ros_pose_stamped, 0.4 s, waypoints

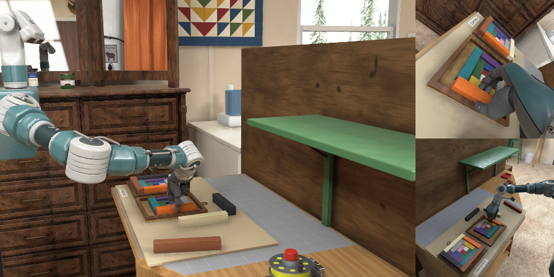R 516 -198 47, 0 6 -100, 1 100 6, 24, tips 15 26 125, 24 65 125, 7 65 125, -10 43 56, -22 42 51. Base. Camera 198 -1480 517, 31 93 -19, 95 -32 -1
pose: {position: {x: 0.5162, y: -0.1983, z: 0.0473}, orientation: {x: 0.007, y: 0.999, z: 0.032, w: 0.001}}
gripper: {position: 0.0236}
thumb: {thumb_x: 0.0148, thumb_y: 0.0264, thumb_z: 0.1246}
index: {index_x: 0.0236, index_y: 0.0650, index_z: 0.1252}
middle: {middle_x: 0.0065, middle_y: 0.0652, middle_z: 0.1252}
ring: {ring_x: -0.0098, ring_y: 0.0429, ring_z: 0.0560}
little: {little_x: -0.0222, little_y: 0.0416, little_z: 0.0507}
base: {forward: 0.0000, left: 0.0000, turn_left: 0.000}

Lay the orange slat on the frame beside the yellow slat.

pose: {position: {x: 0.5172, y: -0.2001, z: 0.0556}, orientation: {x: 0.008, y: 0.999, z: 0.032, w: 0.001}}
gripper: {position: 0.0327}
thumb: {thumb_x: 0.0148, thumb_y: 0.0233, thumb_z: 0.1245}
index: {index_x: 0.0236, index_y: 0.0693, index_z: 0.1252}
middle: {middle_x: 0.0065, middle_y: 0.0706, middle_z: 0.1252}
ring: {ring_x: -0.0098, ring_y: 0.0419, ring_z: 0.0600}
little: {little_x: -0.0217, little_y: 0.0406, little_z: 0.0536}
